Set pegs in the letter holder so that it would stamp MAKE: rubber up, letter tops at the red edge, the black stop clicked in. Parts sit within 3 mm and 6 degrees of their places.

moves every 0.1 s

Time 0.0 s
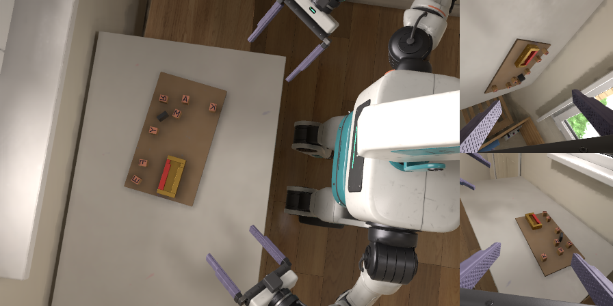C585 R528756333440557444431499573128e636720402 L503765219439542567421459454128e590797170

hold
B500500496
B500500485
B500500471
R500500501 L500500501 B500500457
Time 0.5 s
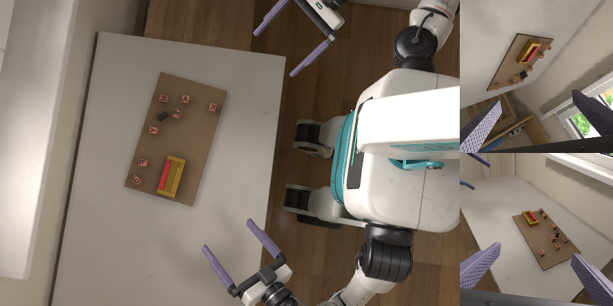C585 R532756338437557448436499577128e642720401 L500765226443542571419459459128e585797171

B500500446
R501500501 L500500501 B500500437
B500500431
B500500429
B500500430
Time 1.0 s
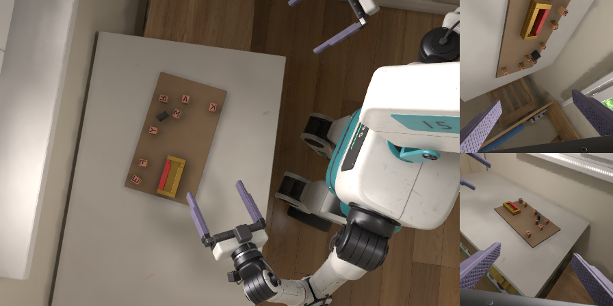C585 R549756354426557464455499589128e673720389 L493765252461542582411459479128e562797180

B500500434
B500500441
B500500451
B500500463
B500500476
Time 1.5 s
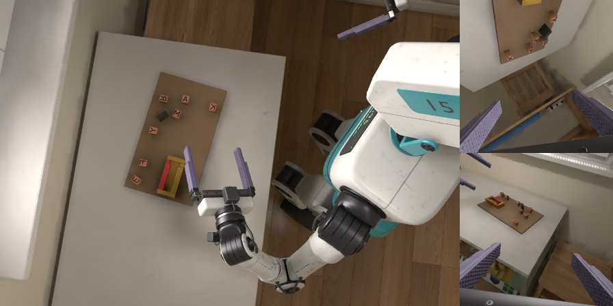C585 R569756366420557480476499597128e697720374 L492765278479542588409459499128e544797192

R499500499
L500500499
hold
L500500499
hold
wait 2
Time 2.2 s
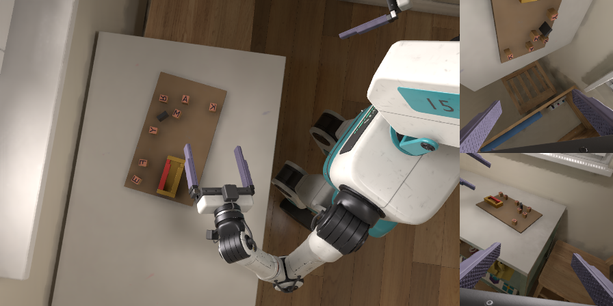C585 R570756366420557481476499597128e698720373 L492765279480542588409459499128e543797193

L493505499498496493460
L485511497495491484460
L477517495492485477460
L472522494491480472500
L472524493490477471500
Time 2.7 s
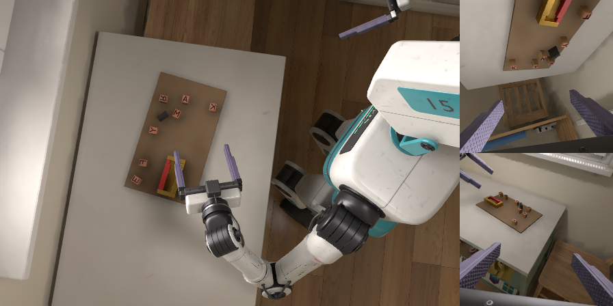C585 R570756366420557481476499597128e698720372 L483773277479558579402490482109e533790190

L475524493490474471460e469479498
L475523493490471473460e471480502
L473523492490470476460e472480505
L472522491490468478460e472477505
L472522491490467480466e473474503
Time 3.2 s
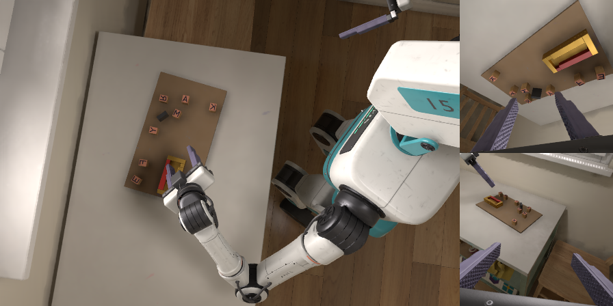C585 R570756366420557481476499597128e698720372 L468786273479582552431525432056e516778191

L472521491490466483500e473471504
L473521491490464485500e475473507
L473520491490463487500e476478515
L473519491490463490500e478484521
L474516491490462493500e479483523
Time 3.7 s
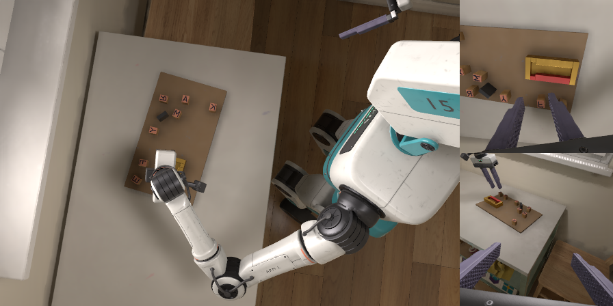C585 R570756366420557481476499597128e698720372 L452798267479596519499519402043e502765197

L474513491490462496500e481483525
L473513490490462499500e483486528
L474516490489462501500e485488530
L476517491489462504500e487488530
L478517492490465506500e489490531
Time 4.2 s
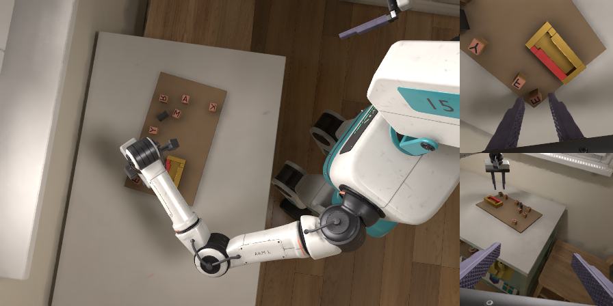C585 R570756366420557481476499597128e698720372 L439805262480597486561501421043e493757213

L484514494492474506500e493493524
L490510496495483505500e497497516
L496505498498491503500
L499502500
hold
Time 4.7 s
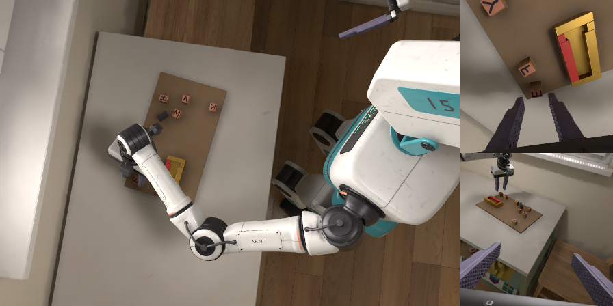C585 R570756366420557481476499597128e698720372 L433810259481593469586500448043e491755222

hold
L501505499
L501509498
L500513498
L499515499
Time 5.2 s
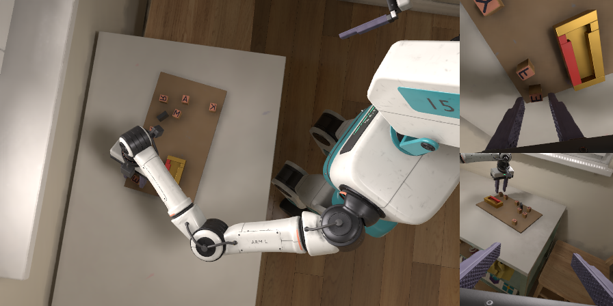C585 R570756366420557481476499597128e698720372 L433815259481593469585500448043e492756221

L500513500
L500508500500501501460
L500503500500501501460
L500501500500500500460
hold
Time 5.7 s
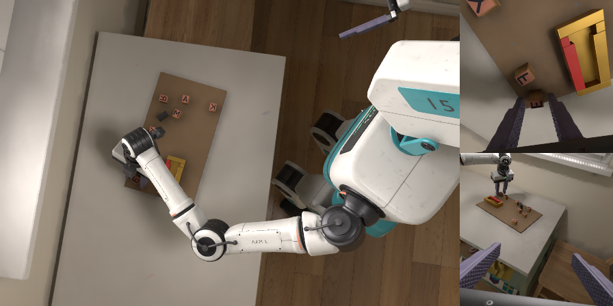C585 R570756366420557481476499597128e698720372 L433818259481593469585500447031e492758221

L500500501500500500460
L500500500500500500477
L500498500
L500489500
L500479500
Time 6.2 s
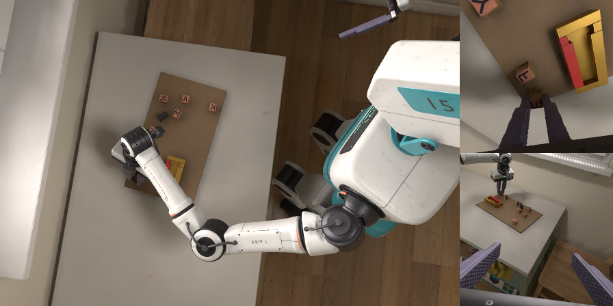C585 R570756366420557481476499597128e698720372 L433814259481593469585500447023e492757221

L501471499500503500500
L503468499500508500500e497485488
L505476499500518500500e499484478
L508487498499528499500e503489471
L510495498500534499500e508493464
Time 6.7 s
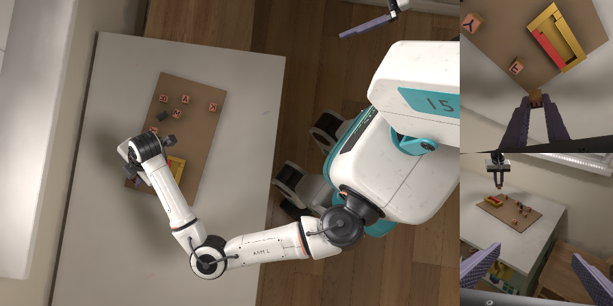C585 R570756366420557481476499597128e698720373 L435803258473593475568500426023e491750212

L511499498500537499500
L511501498500539499500
L511501498500539499500
L511500498501539499500
L512500498501540499500
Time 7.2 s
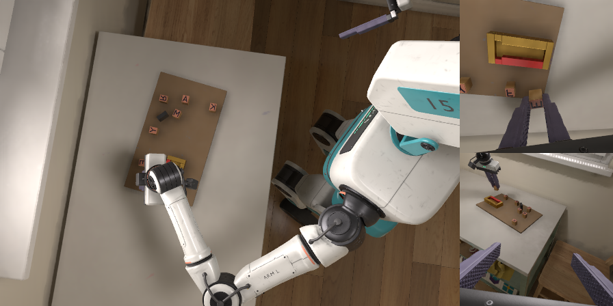C585 R570756366420557481476499597128e698720373 L442803257464593503493500400023e499746191

L512500498500540500500
L511500498500539500500
L511500498500539499500
L512500498500540499500
L512500498500540500500
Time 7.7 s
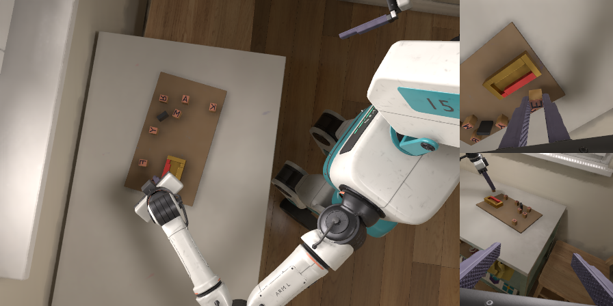C585 R570756366420557481476499597128e698720373 L448802256474593525431500427023e507738177

L512501497500540500500
L512500497500540500500
L512500498500540500500
L512500498499539500500
L511501498499537500500
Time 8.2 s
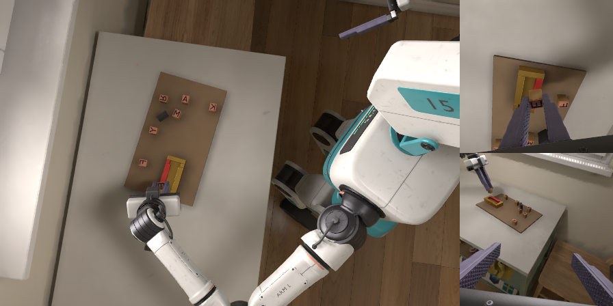C585 R570756366420557481476499597128e698720372 L454802255498593536400500494023e508738177

L509505498500530500500
L507508498500522500500
L504509499500512500500
L501507500
L500504500
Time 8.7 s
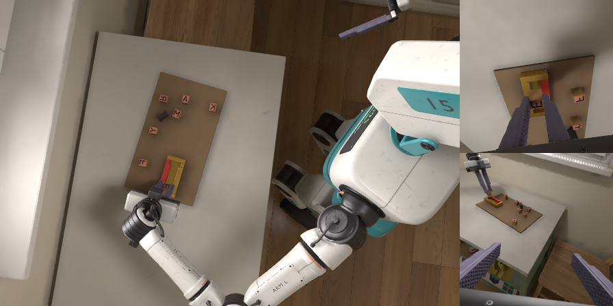C585 R570756366420557481476499597128e698720372 L457806254510593535404500528023e506741180

hold
hold
L499503499
L499507499
L499511499
L500512499
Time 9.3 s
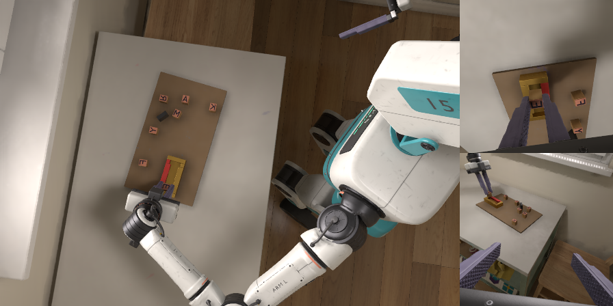C585 R570756366420557481476499597128e698720372 L457809254510593535404500528023e506742180

L500512498
L499512498
L500510499
L500507500
hold
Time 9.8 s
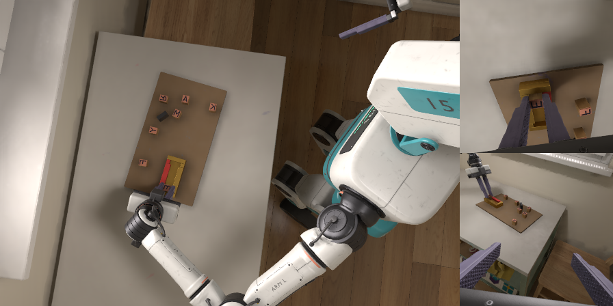C585 R570756366420557481476499597128e698720372 L457815253510593535404500528023e506743180

L500501500
hold
hold
L500501500500500500511
hold
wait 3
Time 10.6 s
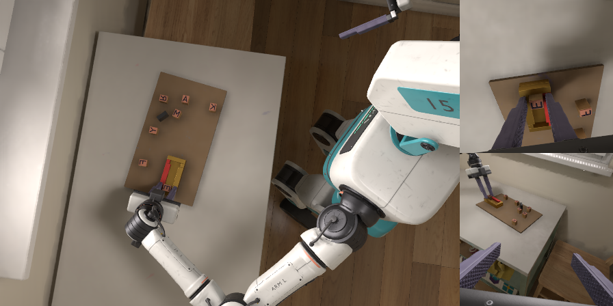C585 R570756366420557481476499597128e698720372 L457815253510593535404500528034e506743180

hold
L500495500
L500486500
L502480504500503502510
L506479511501507506500
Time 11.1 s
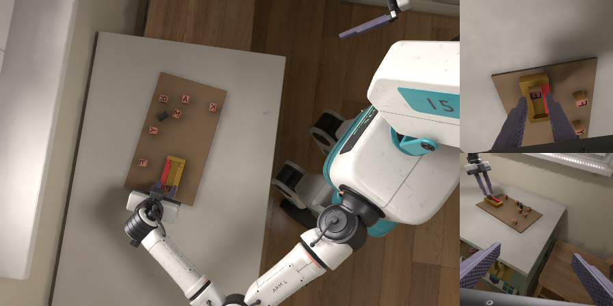C585 R570756366420557481476499597128e698720372 L458809254509593535405497531034e506742180

L512484522501513511500
L518493533501519517500
L522499541500524521500
L525500544497526522500
L525500546494527521500
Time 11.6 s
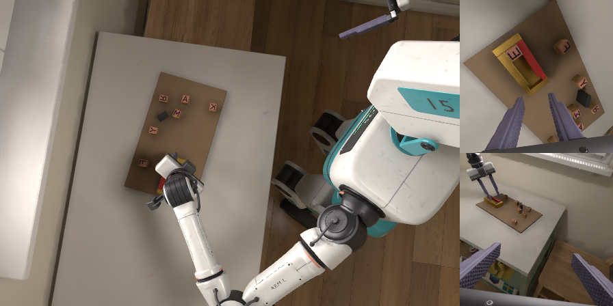C585 R570756366420557481476499597128e698720373 L469806275490594533432469567044e505743181

L525500546491527520500e479519535
L524500546489527519500e476518547
L524500545486526517500e476519558
L525500545484526515500
L525499545483527513500
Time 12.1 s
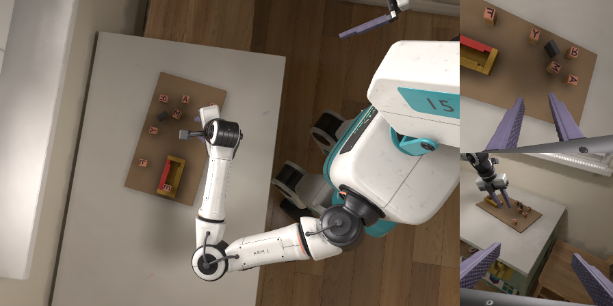C585 R570756366420557481476499597128e698720373 L482806297474594521480474594044e493753210

L523502542482525510500
L521507538483522507500
L516511528487517504500
L509511516493510502500
L503507506
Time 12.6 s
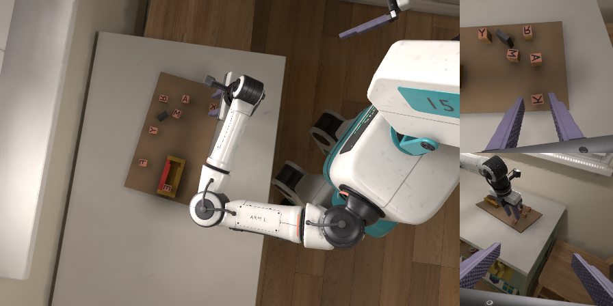C585 R570756366420557481476499597128e698720373 L491810315467594506518500598044e491754240

L501503502500501500500
hold
hold
hold
L500504499500500499500
L499509499
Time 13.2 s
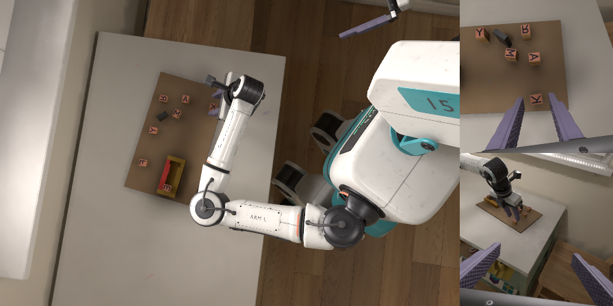C585 R570756366420557481476499597128e698720372 L491811315467594506519500598044e491755240

L499513500
L500514500
L500512500
L500508500501500500460
L500504500500500500460
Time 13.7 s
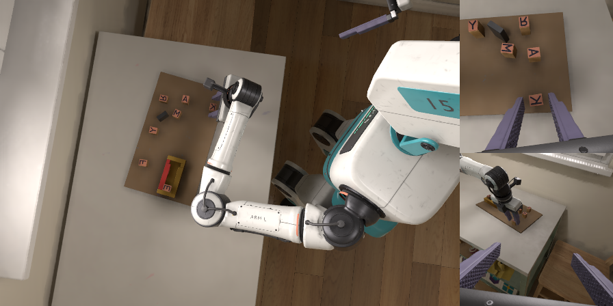C585 R570756366420557481476499597128e698720372 L491817315468594506519500598044e492757239

L500501500500500500460
hold
L500499500500500500475
hold
L500498500
